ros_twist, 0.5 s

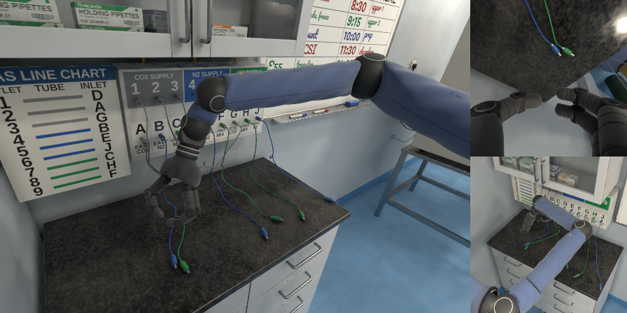R 813 93 184, -13 48 -87, -92 -39 -8, 22, tips 0 -23 159, 15 22 160, -15 22 160. Base. Camera 367 320 644, 60 -64 -47, -70 -71 7

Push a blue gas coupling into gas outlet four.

twist: {linear: {x: 0.008, y: -0.032, z: -0.078}, angular: {x: -0.69, y: -0.15, z: 1.07}}
gripper: {position: 0.022}
thumb: {thumb_x: 0.000, thumb_y: 0.000, thumb_z: 0.000}
index: {index_x: 0.000, index_y: 0.000, index_z: 0.000}
middle: {middle_x: 0.000, middle_y: 0.000, middle_z: 0.000}
cmd_vel: {linear: {x: 0.000, y: 0.000}, angular: {z: 0.000}}
